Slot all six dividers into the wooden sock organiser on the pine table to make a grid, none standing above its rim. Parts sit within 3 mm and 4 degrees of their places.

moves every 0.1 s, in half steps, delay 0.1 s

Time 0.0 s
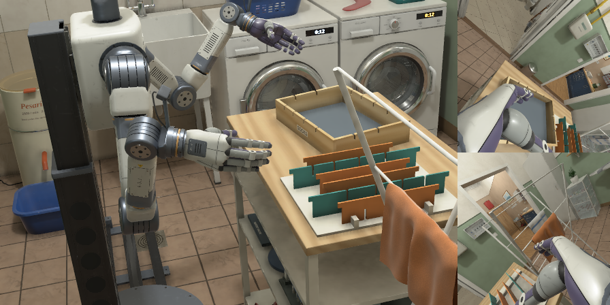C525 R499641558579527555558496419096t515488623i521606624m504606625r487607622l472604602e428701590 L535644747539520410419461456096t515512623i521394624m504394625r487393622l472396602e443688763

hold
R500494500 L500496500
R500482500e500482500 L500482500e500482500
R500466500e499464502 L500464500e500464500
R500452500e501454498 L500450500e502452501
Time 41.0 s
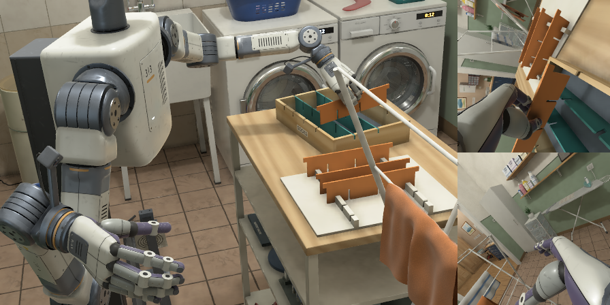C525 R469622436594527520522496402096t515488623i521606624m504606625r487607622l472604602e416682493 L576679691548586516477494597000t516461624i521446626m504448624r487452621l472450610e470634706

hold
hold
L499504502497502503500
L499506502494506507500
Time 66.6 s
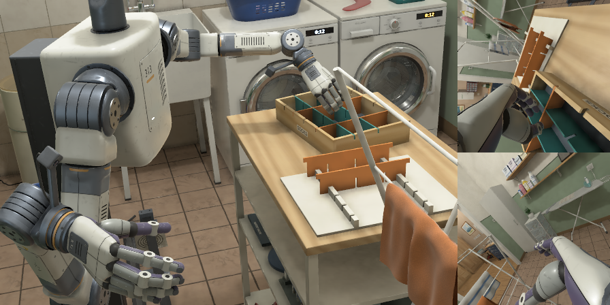C525 R469622436594527520522496402096t515488623i521606624m504606625r487607622l472604602e416682493 L562681689549586513484495598018t516470624i521437625m504437625r488436622l472434609e457631710

L501502388498504499500
L502502387498504499500
L502502385498504499500
L502504387496504499500
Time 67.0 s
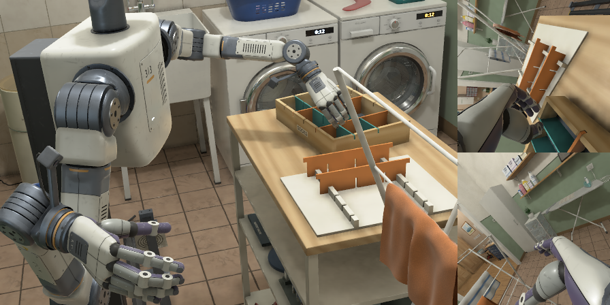C525 R469622436594527520522496402096t515488623i521606624m504606625r487607622l472604602e416682493 L562682665549586511486496599018t516470624i521437625m504437625r488436622l472434609e461630710

L501504395496504499500
L500508409
L501512436
L500516461500502500500
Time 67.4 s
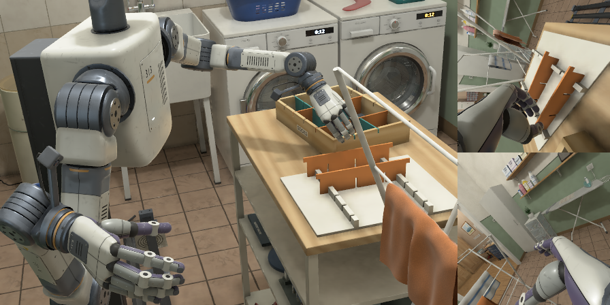C525 R469622436594527520522496402096t515488623i521606624m504606625r487607622l472604602e416682493 L562683644550586508488497599018t516470624i521437625m504437625r488436622l472434609e467637705

L500512484
L499508498
hold
hold
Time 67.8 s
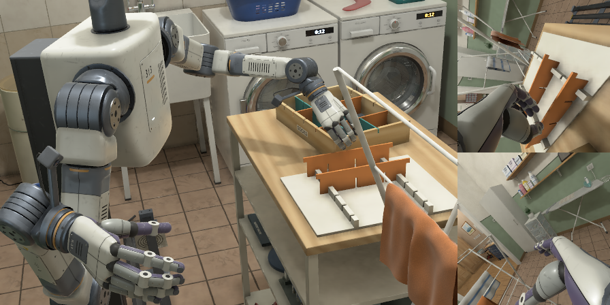C525 R469622436594527520522496402096t515488623i521606624m504606625r487607622l472604602e416682493 L562685641550586508489497599018t516470624i521437625m504437625r488436622l472434609e469641703

hold
L500508500
L500516500
L501528498
L501536498
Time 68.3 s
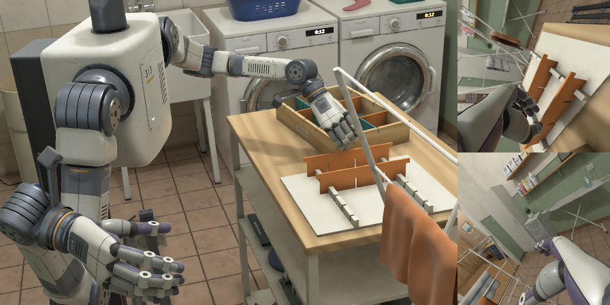C525 R469622436594527520522496402096t515488623i521606624m504606625r487607622l472604602e416682493 L562687641550586508489497599018t516470624i521437625m504437625r488436622l472434609e469641703

L501540498
L501538498t499496500i500504500m500504500r500505500l500505500
L500530500
L500522500t500496500i500504500m500504500r500505500l501505500
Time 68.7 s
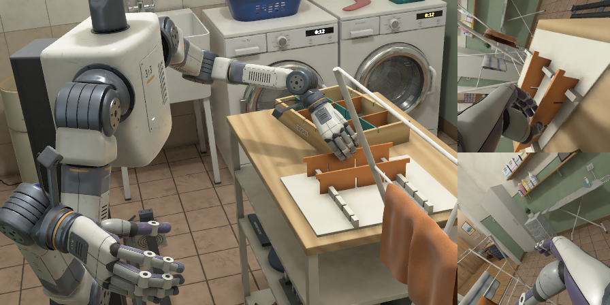C525 R469622436594527520522496402096t515488623i521606624m504606625r487607622l472604602e416682493 L563695641550586508489497599016t515469624i521438625m504438625r488438622l472436609e468645701

L500512500t500496500i500504500m500505500r500505500l501506500
Lt500496500i500504500r500505500l500505500
Lt500496500i500504500m500505500r500505500l500505500
Lt500496500i500504500m500505500r500504500l500504500
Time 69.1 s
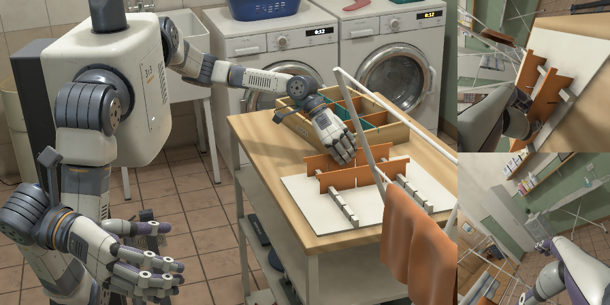C525 R469622436594527520522496402096t515488623i521606624m504606625r487607622l472604602e416682493 L563698641550586508489497599005t515464624i521443625m504444625r488445622l473443609e468646700

Lt500496500m500505500r500503500
Lt500497499i500501500m500500499r500503500l500502500
Lt501491497i499503499m500500499
L500498500t501487495i499505497m500501498
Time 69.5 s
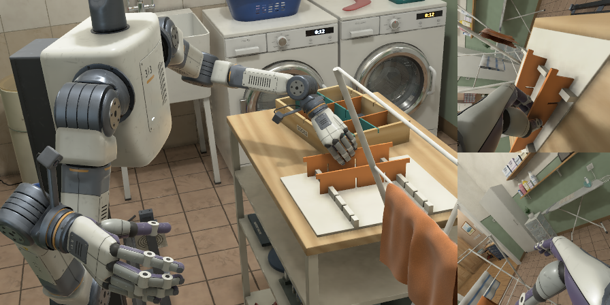C525 R469622436594527520522496402096t515488623i521606624m504606625r487607622l472604602e416682493 L562697641550586508489497599001t515462625i521445626m504447626r487449622l472447609e468646700

L500496500i499506497r500502499
L500494500t501487496i500507498m500504499r501503498l500502500
L501488498t501488496
L501478498
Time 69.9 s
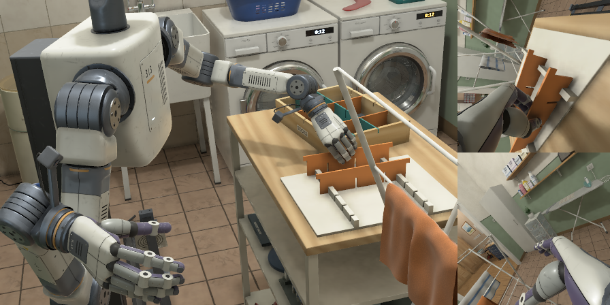C525 R469622436594527520522496402096t515488623i521606624m504606625r487607622l472604602e416682493 L562697641550586508489497599000t515460624i521445625m504446625r487449622l472448609e468646700

L500460500i499507497r500502499
L500444500498500501500
L500434500
L498438499
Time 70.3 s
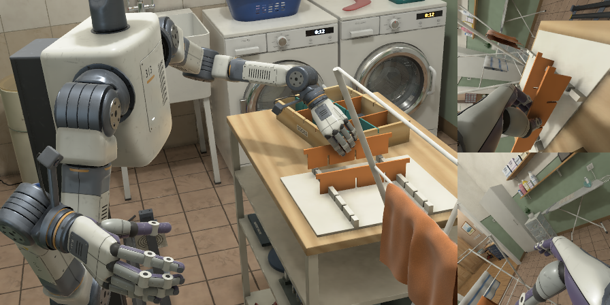C525 R469622436594527520522496402096t515488623i521606624m504606625r487607622l472604602e416682493 L563689641550587508489498599000t515461624i521445625m504447625r487450621l472450609e469643702

L500452500
L500470500
L500486500
L500496500
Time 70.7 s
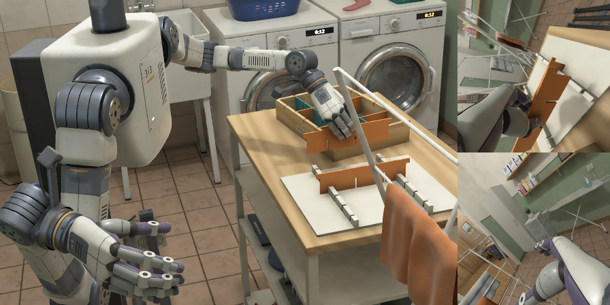C525 R469622436594527520522496402096t515488623i521606624m504606625r487607622l472604602e416682493 L562679640549587507489498599000t515461624i521445625m504447625r487450621l472450609e470638704

hold
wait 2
L501494511
L503488526
L504490553502498499500
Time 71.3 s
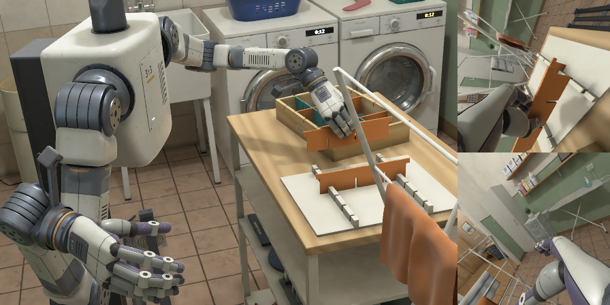C525 R469622436594527520522496402096t515488623i521606624m504606625r487607622l472604602e416682493 L562678641549587507489498599000t515461624i521445625m504447625r487450621l472450609e470637704

L506498576502496499500
L509502591502494501500
L508502602502494501500t500487495r500501500e473474516
L509502606502496501500e477482510
